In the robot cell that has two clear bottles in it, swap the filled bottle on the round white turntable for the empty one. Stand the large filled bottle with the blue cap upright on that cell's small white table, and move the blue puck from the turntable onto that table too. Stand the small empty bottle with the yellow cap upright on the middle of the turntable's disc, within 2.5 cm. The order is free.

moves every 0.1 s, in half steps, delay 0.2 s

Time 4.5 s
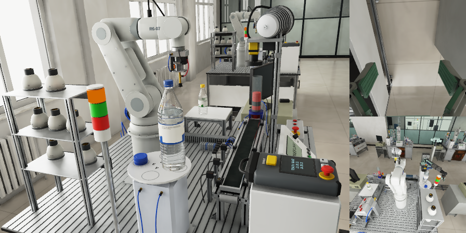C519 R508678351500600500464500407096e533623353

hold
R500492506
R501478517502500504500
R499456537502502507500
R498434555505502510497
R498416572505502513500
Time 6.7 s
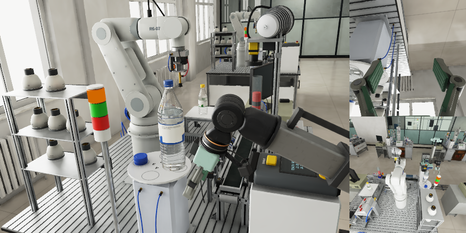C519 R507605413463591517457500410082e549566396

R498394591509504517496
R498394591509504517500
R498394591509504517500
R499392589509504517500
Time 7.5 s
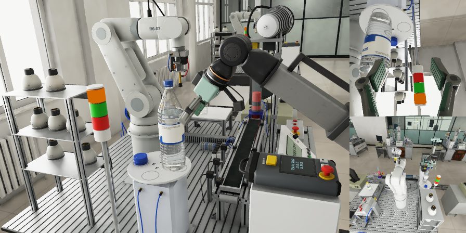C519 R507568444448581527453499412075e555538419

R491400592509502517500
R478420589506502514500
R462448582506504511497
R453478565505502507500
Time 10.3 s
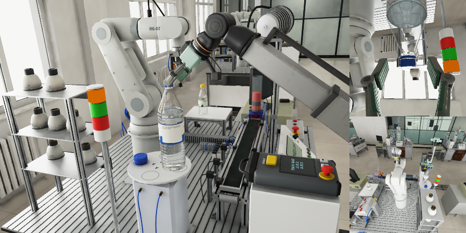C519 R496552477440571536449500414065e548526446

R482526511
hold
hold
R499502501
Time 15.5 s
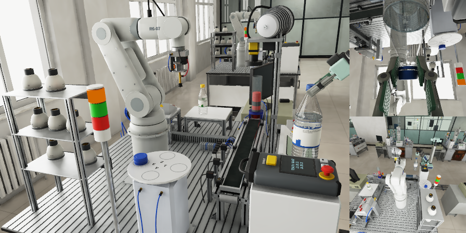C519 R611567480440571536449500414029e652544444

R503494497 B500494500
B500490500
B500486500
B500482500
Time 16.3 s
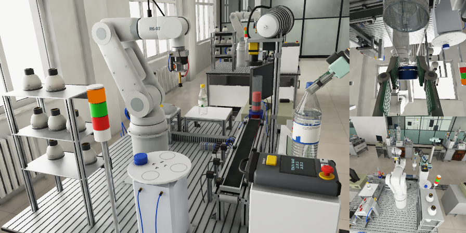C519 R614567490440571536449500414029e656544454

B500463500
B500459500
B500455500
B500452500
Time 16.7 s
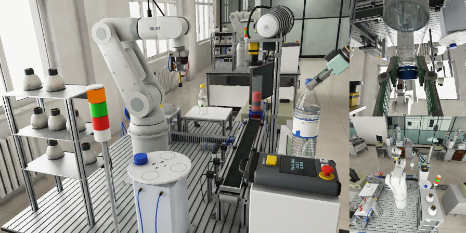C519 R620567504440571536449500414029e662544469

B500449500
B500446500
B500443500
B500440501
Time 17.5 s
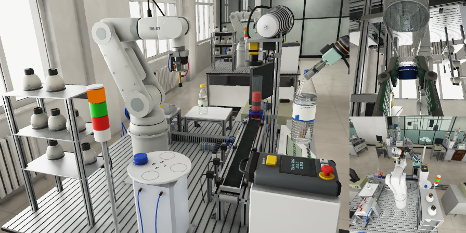C519 R636567545440571536449500414029e677544508

B500430500
B500428500
B500426500
B500425500
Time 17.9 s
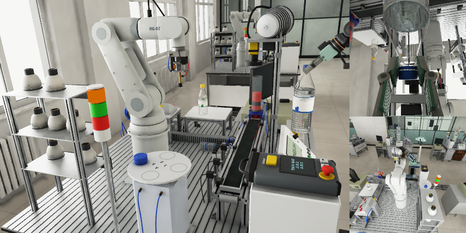C519 R646567572440571536449500414029e687544536

B500425500
B500425500
B499424500
B499424500
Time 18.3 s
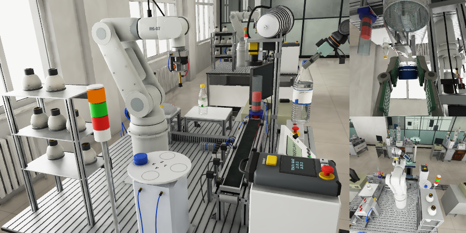C519 R658567603440571536449500414029e699544566

B500424501
B501424501
B500424500
B499425500
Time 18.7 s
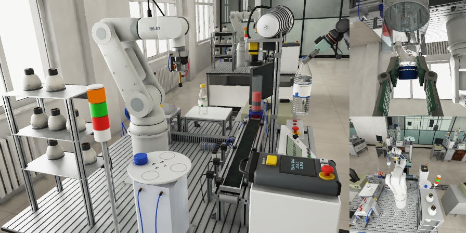C519 R670567633440571536449500414029e711544596

B500426500
B500427500
B500429500
B500430500
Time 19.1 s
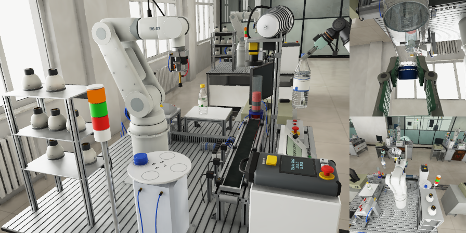C519 R683567667440571536449500414029e726544634

B499432500
B500434500
B500437500
B499439500
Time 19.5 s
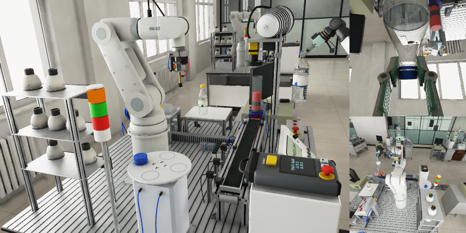C519 R692567692440571536449500414029e734544655

B500441500
B500444500
B500447501
B500450501
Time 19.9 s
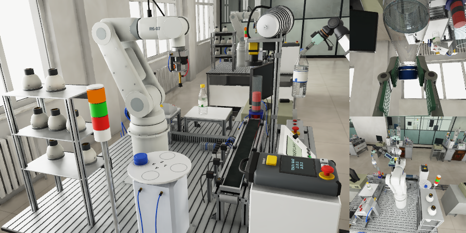C519 R702567717440571536449500414029e743544680

B500453500
B500457500
B499461500
B500464500
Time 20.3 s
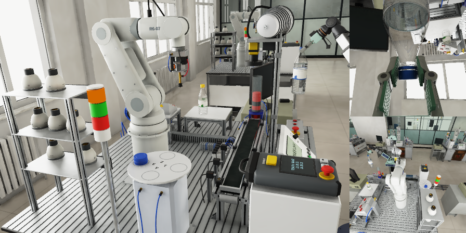C519 R711567740440571536449500414029e753544705

B500467500
B500471500
B500475500
B500480500
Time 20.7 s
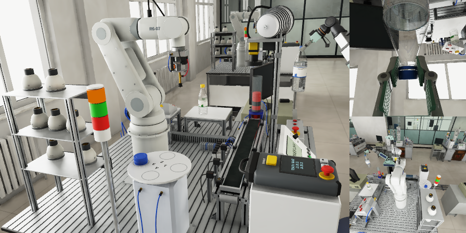C519 R715567752440571536449500414029e757544715

B500484500
B500488500
B500492500
hold
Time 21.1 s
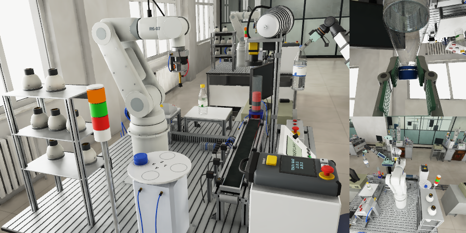C519 R719567762440571536449500414029e761544725

hold
hold
hold
hold
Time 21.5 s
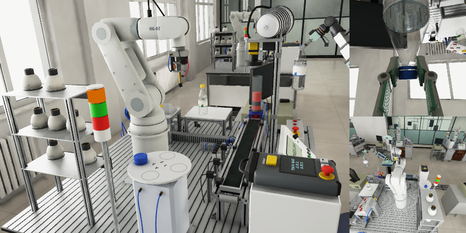C519 R720567763440571536449500414029e761544726

hold
R500494497
R489494498
R469494498
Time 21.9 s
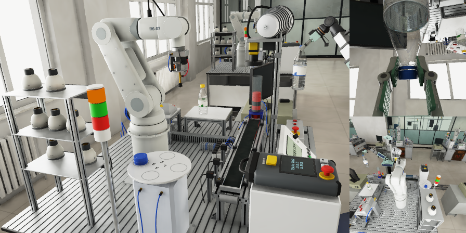C519 R720567763440571536449500414029e761544726

R443494499
R418494500500498503500
R397496500
R380496500
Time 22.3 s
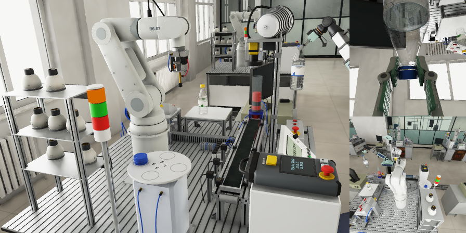C519 R713567763440571536449501414029e754544726

R370496499
R367494499500498503500
R367494499499496501500
R366494501
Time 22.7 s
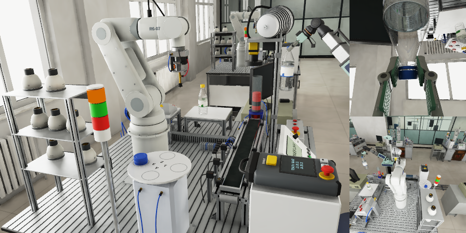C519 R692567763439571536450500414029e735544728

R366496501
R364496499501498501500
R367496499
R367494499501496501500
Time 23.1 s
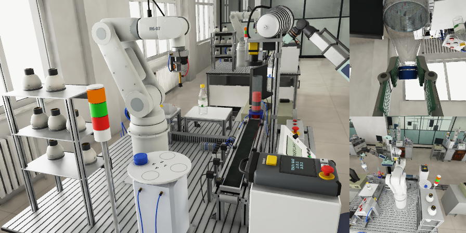C519 R671568764439571534451500413029e719543730

R366496501
R366496501
R366496501
R368496501499498501500
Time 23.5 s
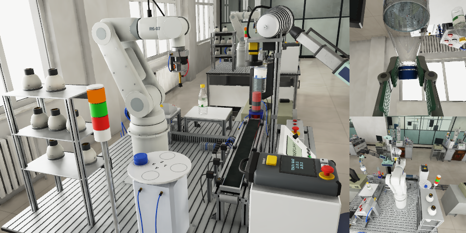C519 R647568764438571534452501412029e698542731

R368496501
R368500501
R367502502501498501500
R367504499501496501500
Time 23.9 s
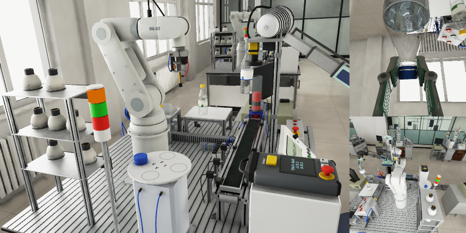C519 R620569765438571533453500412029e670542734

R368508501
R368508501
R368512501
R368512501500498503500
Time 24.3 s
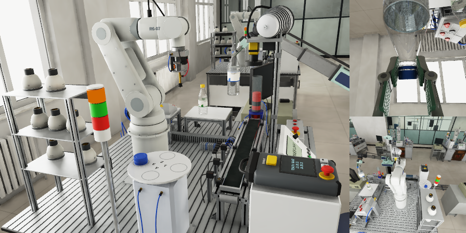C519 R599571766437571532455500411029e653543735

R370516499
R370516499501496501500
R370518499
R373520499
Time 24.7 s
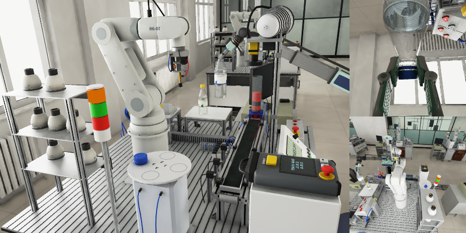C519 R572576767437571531455500410029e626546738

R380526500
R392534501499498501500
R418544500
R442552501
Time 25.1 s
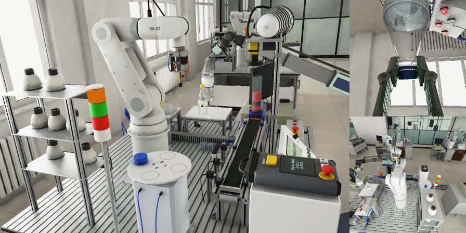C519 R552580767437571531456500410029e609549739

R470550500
R489544500
R500532500
R504520498
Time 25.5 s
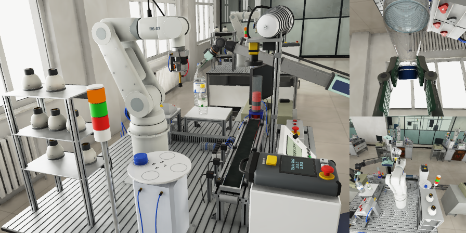C519 R539591768436571530457500410029e597559740

R504506498
R504498498501500501500
hold
hold
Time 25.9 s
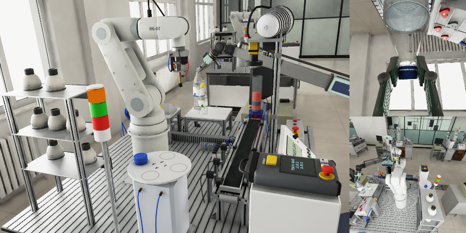C519 R539595768436571530457500410029e597562740

R501502499500500500528
hold
hold
hold
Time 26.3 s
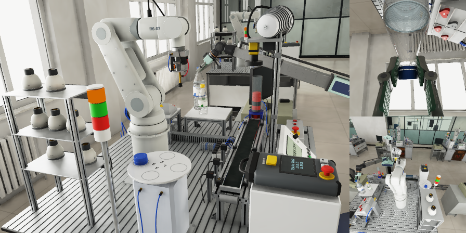C519 R539595768436571530457500410029e597562740

hold
hold
R503500500
R511490497
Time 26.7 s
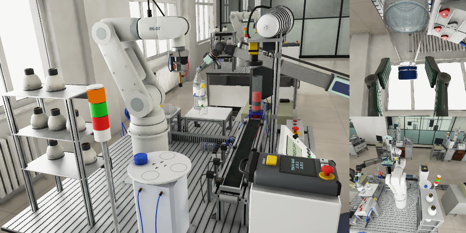C519 R539596767436571530457500410057e597563740

R524474489
R546456477
R568442465501498499503
R590444450500494497500
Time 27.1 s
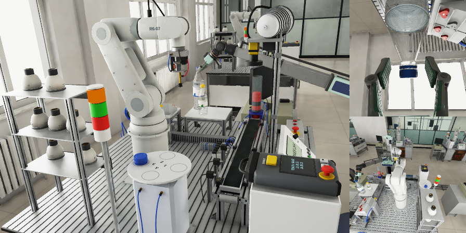C519 R540594767436571530457500410057e598561739

R602454440498492496504
R611472431498488496500
R615484426498486496500
R616490425497486494500
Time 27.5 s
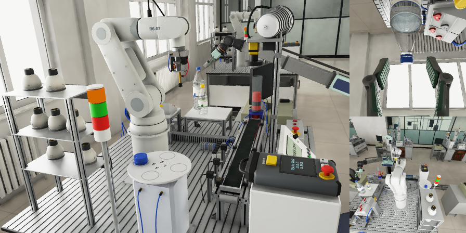C519 R554585759436572528459500409061e611553733

R617492423497486494505
R615494424497486494500
R615494424498486493500
R615496424498486493500
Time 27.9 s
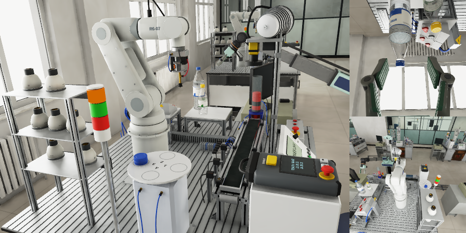C519 R574583746436574522467500406067e631551724

R615496421498486493504
R615496421498486496500
R615496421498486496500
R613498419498486493500
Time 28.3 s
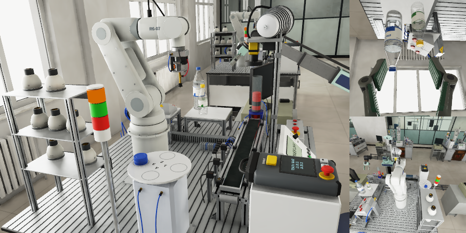C519 R594582732437576516475500403071e650550714

R613500419498486493504
R612502418498486493500
R613506419498486493500
R613508419500486494503
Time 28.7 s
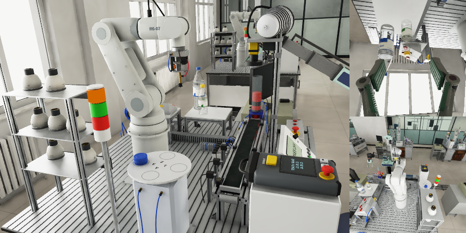C519 R614581718439578511483500401075e669549703

R610512419500486494505
R610516417500486494500
R610518417498486493500
R609522415498484493500
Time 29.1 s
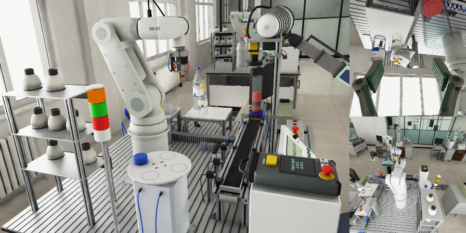C519 R634582704440580506491501400080e687551693

R607524417498484493504
R607528417500486494500
R606528418500486494500
R600530421500486494500
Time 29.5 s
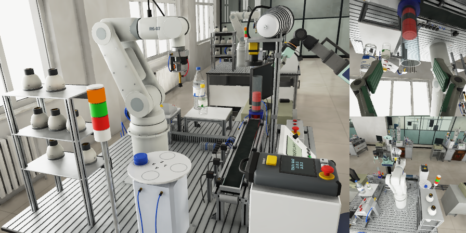C519 R655586687443582500501500400084e708556679

R592528427500488494503
R573524442500490494500
R554518457
R529510478500496497500
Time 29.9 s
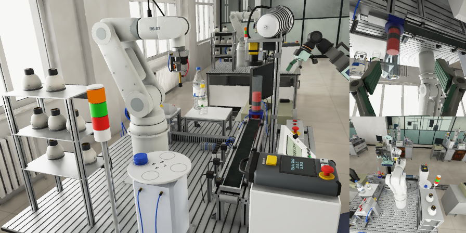C519 R671591675446584496508501400087e719560672

hold
R503500497
hold
hold
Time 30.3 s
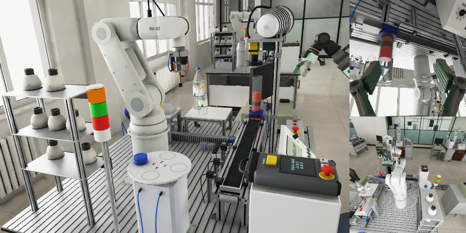C519 R678593670447585495511501401087e725562667

B500502500
B500506500
B500513500
B500520500
B500527500
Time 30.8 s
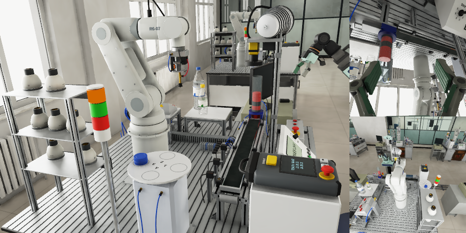C519 R677593669447585494511501401087e724562666

B500533500
B500539501
B500545501
B501550500
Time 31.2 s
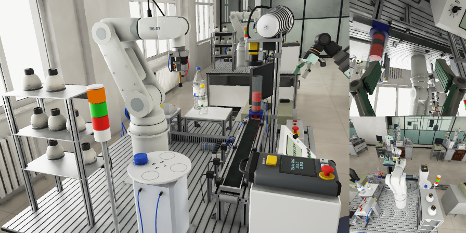C519 R673593659447585494511501401087e721562656

B501555500
B500559500
B500563501
B500566501
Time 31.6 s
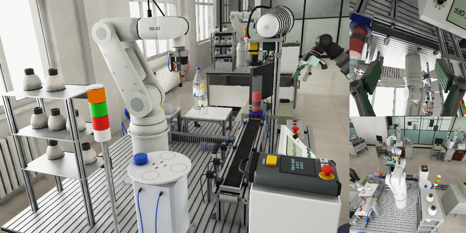C519 R665593639447585494512501401087e713562636

B500569500
B501571500
B501572501
B500573501
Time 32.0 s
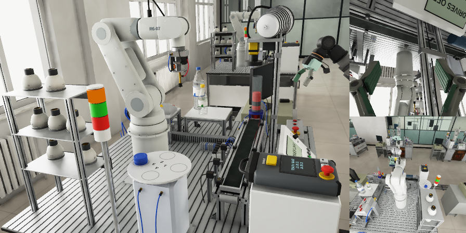C519 R655593612447585494512501401087e703562610

B501573500
B501572500
B500571501
B501569501
